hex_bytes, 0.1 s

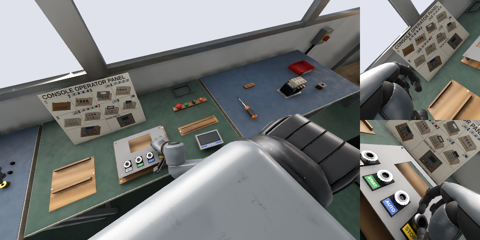R -100 657 228, 0 100 1, -66 -1 75, 10, tips 12 28 107, 26 66 110, 6 43 66, -13 40 59. L -530 424 29, 0 100 0, 14 0 -99, 19, tips 18 -21 108, 26 -70 109, 6 -44 75, -13 -40 67. Base. Head -33 57. Camera 715, 0 84 54, 100 0 0

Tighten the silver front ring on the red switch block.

7FF7FB7FF8027EF96DFFF80080080080080080080080D7FA800800800800800800800800800CC0800800800800800800800800800800800800800800800800800
